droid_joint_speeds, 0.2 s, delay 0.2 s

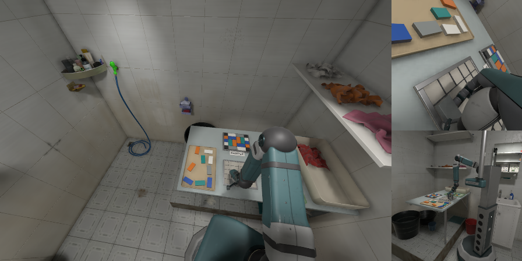R joints -22 60 124 -34 -17, 438 159 885, -3 -20 -98, 80 58 -14, 18, tips 14 24 125, 15 69 126, 6 44 65. Torso joints 840. Base. Camera 8 212 1790, 58 34 -74, 50 -86 0

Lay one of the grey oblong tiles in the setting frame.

[0.00, 0.00, 0.00, 0.00, 0.00, 0.76, 0.003, -0.024, 0.001, 0.000, 0.028, 0.000, 0.000, 0.000, 0.000, 0.000, 0.000, 0.000, 0.00]
